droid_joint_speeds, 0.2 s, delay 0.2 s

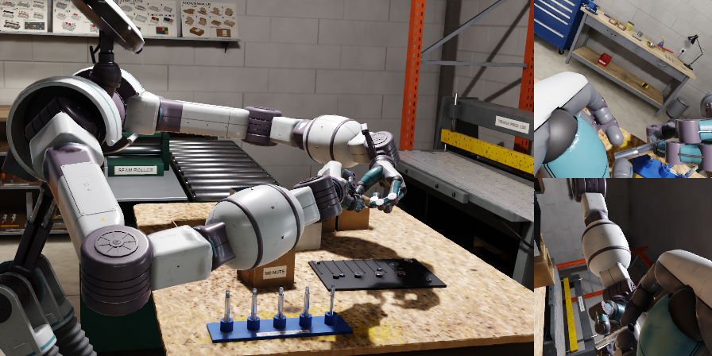R joints 66 61 -47 112 142 -26 -112, 713 -131 231, 71 56 -42, -26 77 58, 0, tips 24 45 132, 27 70 135, 9 56 79. L joints 102 29 -85 78 142 -52 1, 731 -113 202, -64 -58 -50, -68 73 1, 8, tips 24 -38 133, 26 -79 136, 9 -54 92. Torso joints 500. Base. Camera 481 -1726 615, 1 98 -21, 100 0 4

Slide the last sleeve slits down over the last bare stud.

[0.02, 0.28, -0.04, 0.17, 0.03, 0.02, 0.18, 1.00, 0.000, 0.000, 0.000, 0.000, 0.000, 0.000, 0.000, 0.000, 0.000, 0.18, 0.38, -0.05, 0.31, -0.22, 0.06, 0.17, 0.94, 0.000, 0.000, 0.000, 0.000, 0.000, 0.000, 0.000, 0.000, 0.000, -0.005, 0.000, 0.000, 0.00]
